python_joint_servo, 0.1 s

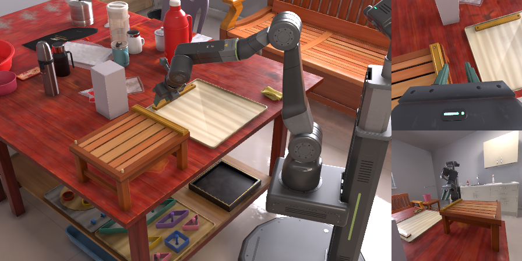R joints -2 22 80 153 -52 50, 612 -2 220, 47 -34 -81, -58 -81 0, 40. Torso joints 295. Base. Camera 22 1509 1201, 24 -79 -57, -96 -28 -1
arm.servo_j([-0.035, 0.376, 1.402, 2.670, -0.903, 0.868])
arm.gripper.move(0.040)
torso.move(0.295)
base.move(0.000, 0.000, 0.000)

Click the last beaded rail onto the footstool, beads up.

arm.servo_j([0.020, 0.420, 1.369, 2.616, -0.933, 0.991])
